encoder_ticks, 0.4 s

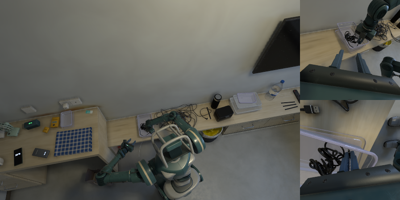R joints 70 5 -121 57 90 -52 141, 476 -45 36, -1 0 -100, -99 -13 1, 5. L joints 73 64 -117 110 21 1 43, 433 167 190, 44 -69 -58, -84 -54 0, 40. Torso joints 249. Base. Camera -240 236 1998, 46 -21 -86, -52 -85 -7
2844,2100,669,2700,3067,1452,3650,5,2879,2773,718,3300,2283,2056,2540,40,249,0,0,2048

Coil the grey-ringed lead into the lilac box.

2858,2101,711,2668,3078,1408,3116,0,2876,2773,719,3299,2283,2056,2540,40,250,0,0,2048
